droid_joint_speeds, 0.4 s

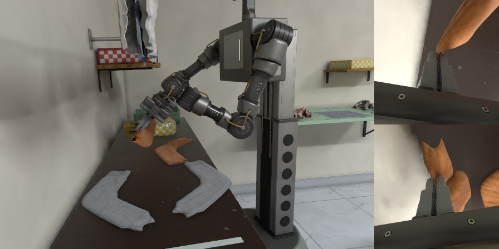R joints 56 22 -101 119 66 -97 133, 528 -85 944, 71 6 -70, -70 13 -70, 3. L joints 19 -1 -9 109 -3 -86 -85, 618 179 943, 66 -8 -75, -74 10 -66, 3. Torso joints 795. Base. Camera 693 1207 1162, -25 -95 -20, -96 26 -4

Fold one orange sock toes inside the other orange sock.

[-0.16, -0.03, 0.03, -0.03, 0.05, -0.02, 0.02, 0.97, -0.19, 0.02, 0.02, 0.04, -0.01, 0.13, 0.01, 0.97, 0.000, 0.000, 0.000, 0.000]
